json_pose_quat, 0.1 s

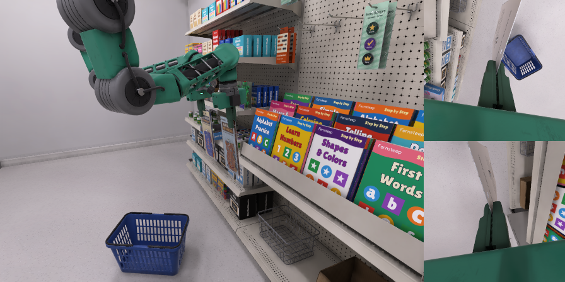R 292 -125 919, 10 0 -99, 99 0 10, 0. L 294 124 918, 10 0 -99, -99 0 -10, 0. Base. Camera -153 -815 1137, 44 84 -30, 88 -47 -3
{"right": {"position": [0.292, -0.125, 0.919], "rotation": [0.037, 0.707, 0.705, 0.037], "gripper": 0.000}, "left": {"position": [0.294, 0.124, 0.918], "rotation": [0.037, -0.705, 0.707, -0.037], "gripper": 0.000}, "base": [0.000, 0.000, 0.000]}

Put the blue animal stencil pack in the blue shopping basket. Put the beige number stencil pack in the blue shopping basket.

{"left": {"position": [0.293, 0.124, 0.918], "rotation": [0.037, -0.705, 0.707, -0.038]}, "base": [-0.014, 0.035, 0.089]}
